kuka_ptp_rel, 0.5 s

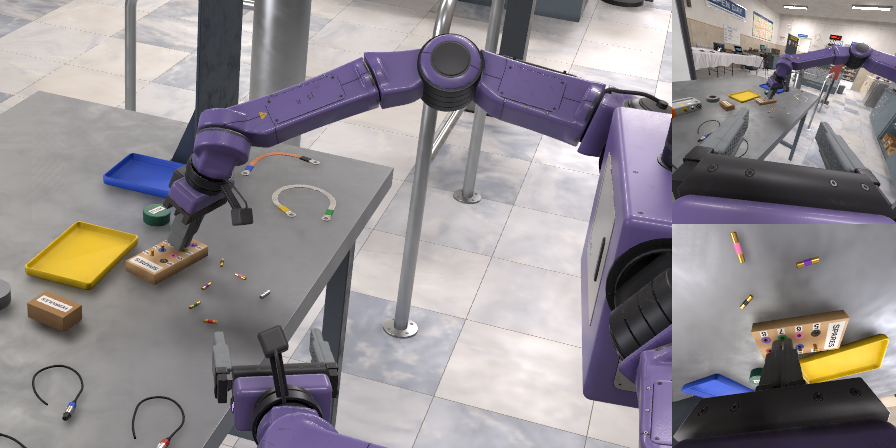R joints 103 10 45 50 92 66 -140, 723 -186 36, 34 -14 -93, 39 92 0, 4. L joints 126 94 44 109 13 -62 99, 481 279 197, 35 -93 -7, -93 -35 1, 94. Torso joints 720. Camera 285 1258 894, 12 -87 -48, -98 -18 9

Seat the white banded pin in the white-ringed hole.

R: PTP_REL {A1 -0.35, A2 -0.30, A3 0.18, A4 -1.02, A5 0.41, A6 0.73, A7 -1.12}
R: GRIP(18.7)
